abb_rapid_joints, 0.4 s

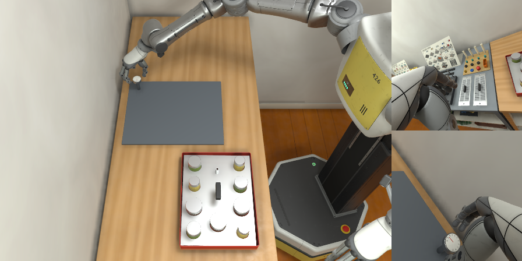R joints 70 56 -92 53 107 -28 -3, 806 -497 89, 0 0 -100, 99 16 0, 54, tips 13 16 134, 26 85 136, 7 86 135, -11 43 71. L joints 66 132 -65 133 -91 51 -133, 384 448 362, 0 0 -100, -95 -30 0, 104, tips 9 10 133, 25 -112 135, 6 -113 135, -11 -113 131. Torso joints 790. Base. Camera 809 595 1268, -13 -54 -83, -97 24 0
T_ROB_R: MoveAbsJ [69.7,56.2,-92.2,52.9,106.5,-28.3,-3.1], vmax, fine, tool0;
T_ROB_R: g_MoveTo 53.6;
T_ROB_R: Set_thumb [12.8,15.7,134.2];
T_ROB_R: Set_index [26.0,85.2,135.5];
T_ROB_R: Set_middle [6.8,85.8,135.5];
T_ROB_R: Set_ring [-10.5,43.5,71.2];
T_ROB_L: MoveAbsJ [66.1,131.5,-65.0,132.8,-91.0,51.4,-133.1], vmax, fine, tool0;
T_ROB_L: g_MoveTo 103.7;
T_ROB_L: Set_thumb [8.8,9.9,133.1];
T_ROB_L: Set_index [24.9,-112.5,134.8];
T_ROB_L: Set_middle [6.5,-112.6,135.3];
T_ROB_L: Set_ring [-11.4,-113.2,131.3];
Set_torso [790.4];
Set_base [0.0,0.0,0.0];

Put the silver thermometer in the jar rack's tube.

T_ROB_R: MoveAbsJ [68.0,54.8,-90.7,50.5,106.9,-28.1,-5.1], vmax, fine, tool0;
T_ROB_R: g_MoveTo 38.3;
T_ROB_R: Set_thumb [14.4,23.2,134.2];
T_ROB_R: Set_index [26.0,76.6,135.5];
T_ROB_R: Set_middle [6.8,77.1,135.5];
T_ROB_R: Set_ring [-10.6,43.7,71.3];
T_ROB_L: MoveAbsJ [66.1,131.6,-65.1,132.8,-90.9,51.4,-133.2], vmax, fine, tool0;
